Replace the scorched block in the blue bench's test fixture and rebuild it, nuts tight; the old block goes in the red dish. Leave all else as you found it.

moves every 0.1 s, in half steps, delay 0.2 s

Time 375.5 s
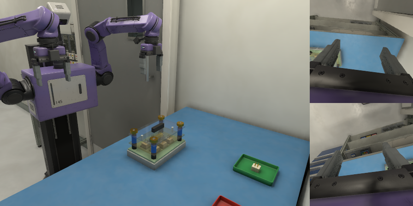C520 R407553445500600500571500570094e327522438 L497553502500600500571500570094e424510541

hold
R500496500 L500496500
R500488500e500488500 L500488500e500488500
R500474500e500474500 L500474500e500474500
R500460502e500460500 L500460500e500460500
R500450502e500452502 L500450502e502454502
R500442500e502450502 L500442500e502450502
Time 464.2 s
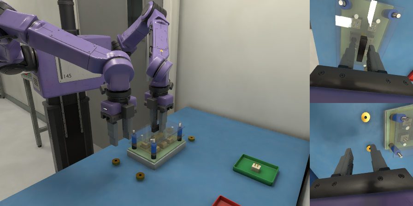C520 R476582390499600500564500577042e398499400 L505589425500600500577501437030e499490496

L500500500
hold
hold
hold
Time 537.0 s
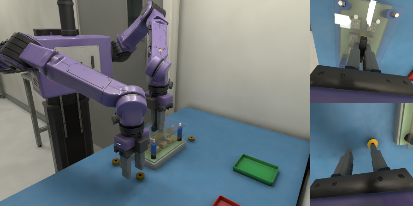C520 R486603380500600500564500577042e410519401 L505588425501600501577500436013e499490496

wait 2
L500500502
L500502502498498502500
L498502504
L498502502
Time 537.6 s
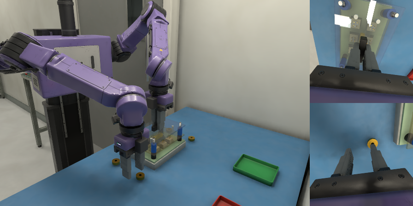C520 R486603380500600500564500577042e410519401 L505588425501600501577500436013e499490497

L498498498
L498498496
L500498496
L502498498
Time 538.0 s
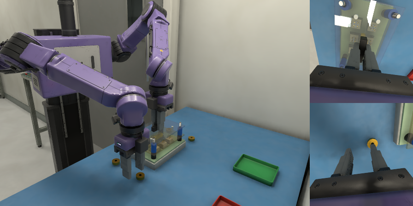C520 R486603380500600500564500577042e410519401 L505589425500600500577500436013e499490497

L502498500
L502498502
L502500504
L500500504
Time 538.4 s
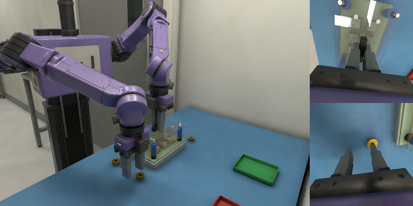C520 R486603380500600500564500577042e410519401 L505589425500600500577500436013e499490497

hold
L498502500
L498506498
hold
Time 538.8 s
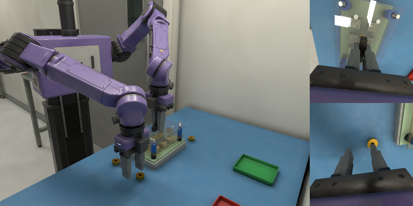C520 R486603380500600500564500577042e410519401 L505589425500600500577500436013e500490497

L500502500
hold
hold
L500502500500500500517
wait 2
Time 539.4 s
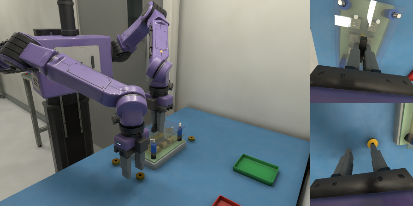C520 R486603380500600500564500577042e410519401 L505589425500600500577500436013e500490497

hold
R502500502 L500494500
R506500506 L500478502
R511500515 L503464510500492500500
R519498523 L510456531500468500500
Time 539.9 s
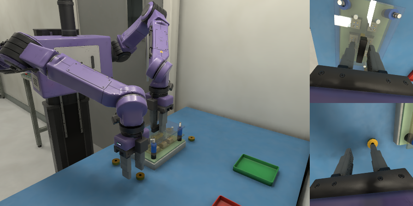C520 R487603380500600500564500577042e410519401 L505590425500600500577500436030e500491496

R520498527 L518462557500444500512
R519498523 L529476586500426500500
R513500517 L537492607502418500500
R507500508 L539504615502412500500
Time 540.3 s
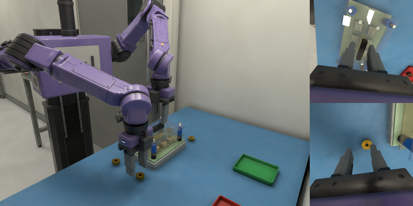C520 R489603384500600500564500577042e413520403 L507583430500600499587499451030e498484502

L539518613502406500500
L535540604500398500500
L530564588500394500500e488492499
L522584564502398500500
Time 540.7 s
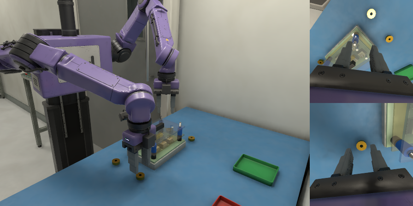C520 R491603386500600500564500577042e414520405 L514583450500600500600500504042e494475513

L514588539502412500500
L507572520502436500500
L501548508500460500500
L500524502
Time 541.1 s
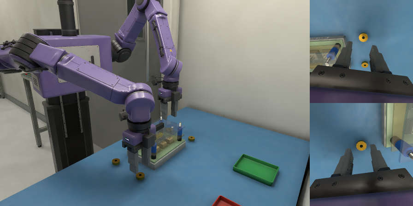C520 R491603386500600500564500577042e414520405 L518597463500600500577500564042e493476509

L500508502500494500500
hold
hold
hold
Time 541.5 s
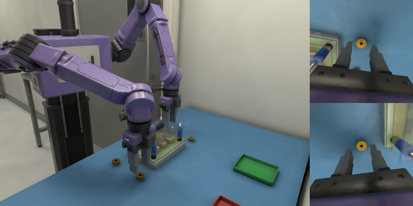C520 R491603386500600500564500577042e414520405 L518603464500600500564500577042e493479505

R500512500 L500512500
R500524502 L500524500
R500536502 L500536500
R500540500 L500540500
R500536500 L500536500
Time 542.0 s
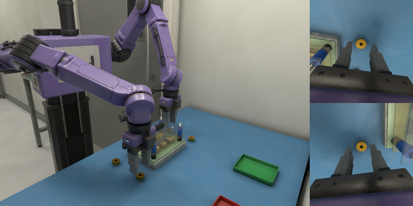C520 R491605386500600500564500577042e414521405 L518605464500600501564500577042e494480504

R500528500 L500528500
R498516502 L500516500
R500506500
hold
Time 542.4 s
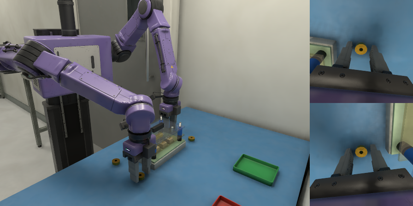C520 R491611386500600500564500577042e416525405 L519612464500600501564500577042e496484500

R500500500500500500460 L498500500498500500460
R500500500500500500460 L498500500498500500460
R500500500500500500466 L500500500500500500472
hold
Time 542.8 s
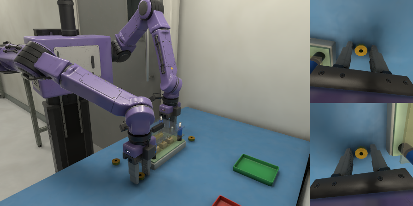C520 R491612386500600500564500577034e416525405 L518612464500600500564500577028e496485500

hold
hold
R500484500 L500484500
R500468500 L500466500500498500500
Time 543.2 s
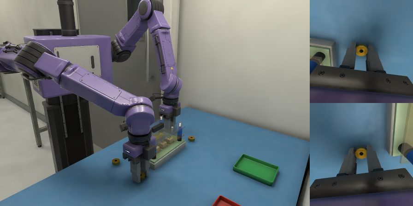C520 R491612386500600500564500577027e416526405 L518612464500600500564500577026e496485500

R498442500500492500500 L498440500500490500500
R498424504500480500500e485462491 L498420498500476500500
R503404508500454500500e482460493 L494404494500446500500
R509396517500426500500e486462497 L489396483500416500500
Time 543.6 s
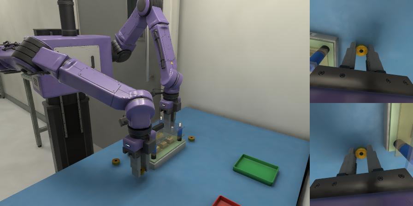C520 R491605386500600500562500579027e415522405 L518605464500600500561500579026e494481502

R520398531500404500500e497468508 L480402467500396500500
R529412548500394500500e513480517 L471416450500390500500
R542440567500398500500e526494530 L460442433500394500500
R546466571500410500500e534508534 L457468427500402500500e437508454
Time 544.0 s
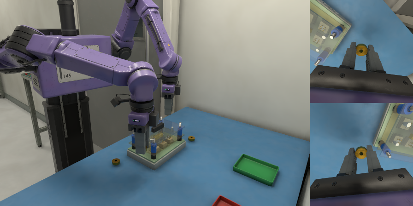C520 R494587390500600500517500598026e412515404 L516587460500600500512500599026e481472506

R537498556500430500500e530518528 L466498440500422500500e472514464
R522518533500452500500e519522515 L480520465500444502500e502516476
R509520515500474500500 L493520486498470502500e511510489
Le506504496
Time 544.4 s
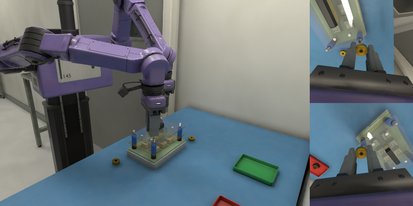C520 R501581401500600500464500593026e417515410 L509582448501600501455499589026e469472498

R500502502
hold
L500500500
hold
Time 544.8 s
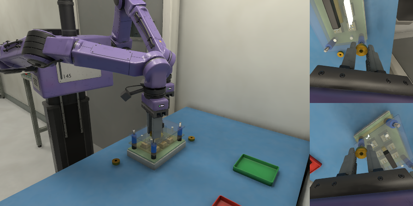C520 R501584403500600500457500590026e418517411 L509584447500600500448500585026e470473497

R500504498 L500506500
R500508500 L498508500
R500512500 L498512500
R500514500 L500512500
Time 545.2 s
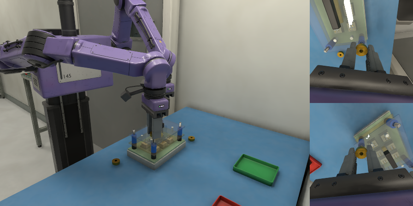C520 R501584403500600500457500590026e419517411 L509585447500600500448500585026e470473496

R500514498 L500514500
R500512500 L500512500
R500512500 L500512500
L500508502
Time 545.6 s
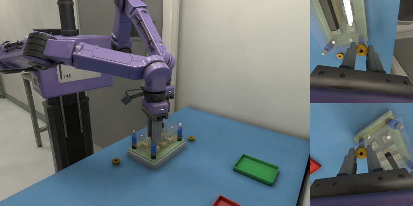C520 R501587402500600500457500590026e419519411 L509587447500600500448500585026e471474495

hold
R500502500
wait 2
R500502500500550500500 L500504500500550500500
R500502500500600500500 L500504500500600500500
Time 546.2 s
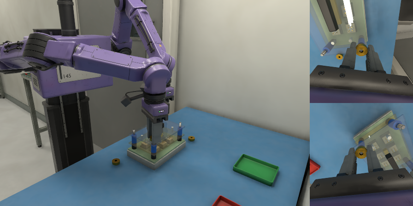C520 R501588403500600500457500590026e419519411 L509588447500600500448500585026e471475495

R500502500500632500500e501484508 L500504500500632500500
R500502500500638500500 L500504500500640500500
R500502500500638500500 L500504500500640500500e566506538
R500502500500640500500 L500504500500642500500
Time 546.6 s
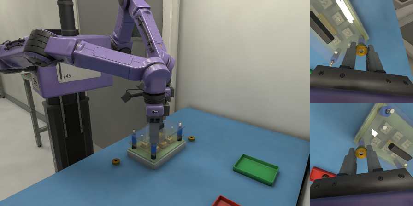C520 R501588403500600500506500600026e419517412 L509588447500600500494500600026e477474498

R500502500500640500500 L500504500500642500500
R500502500500640500500 L498504500502642500500
R500502500500640500500e507488516 L500502500502640500500
R500502500500640500500 L498502500500640500500
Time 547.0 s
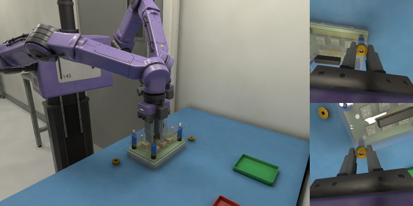C520 R501588402500600500582500558026e421513415 L509588447501600500575500567025e488476505

R500502500500640500500 L498502500500640500500e570536540
R500502500500622500513 L500502500500624500514
R500502500500540500500 L500502500500542500500
R500502500500446500500 L500502500500448500500
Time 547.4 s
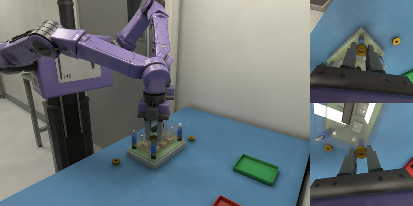C520 R501588402500600500596500472026e422511419 L509588447500600500599499484025e500480512

R498500500500382500500 L498500498500384500500
R498498498500362500500e490516475 L498498498500364500500
R500498498500360500500 L498500500500360500500
R502500500500360500500 L500500502500360500500e442480464
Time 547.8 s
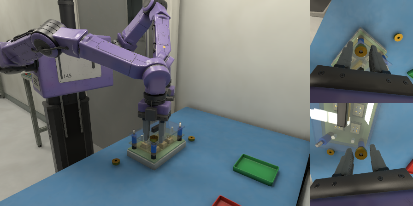C520 R501588403500600500598500482039e422511419 L509589447500600500600500493039e499480511

R500500500500360500500 L500500500500360500500
R500500500500362500500 L500500500500362500500
R500500500500362500500 L500498500500362500500
R498500500500360500500e493522482 L500498500500362500500
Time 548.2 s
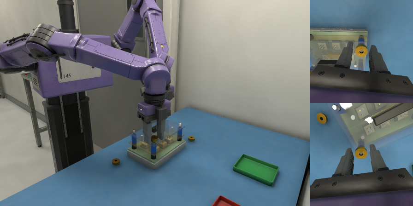C520 R502588402500600500575500566039e420514414 L509589447501600500567500574039e487475504

R500500500500360500500 L500500500500362500500
R500500500500376500461 L500500500498378500461
R500500500500460500500 L500500500498460500500
R500500502500554500500e502494504 L500500500500554500500
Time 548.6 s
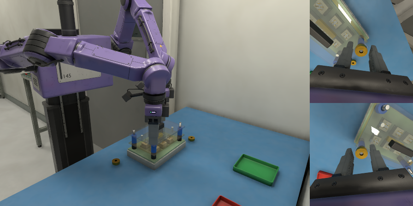C520 R501588403500600500495500600039e419518411 L509589447500600501484499599039e476475497

R500500500500618500500 L500500500500618500500
R500500500500638500500 L500500500500638500500
R500500500500642500500 L500500500500642500500
R500500500500640502500e507484516 L500500500500640500500e570510540
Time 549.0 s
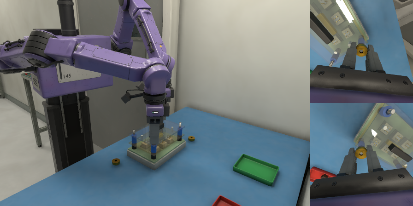C520 R501588403500600500505500600026e419517412 L509589447500600500494500600025e477474498

R500500500500640500500 L500500500500640500500
R500500500500640500500 L500500500500638500500
R500500500500640500500 L500500500500638500500
R500500500500640500500e507488518 L498500500500638500500
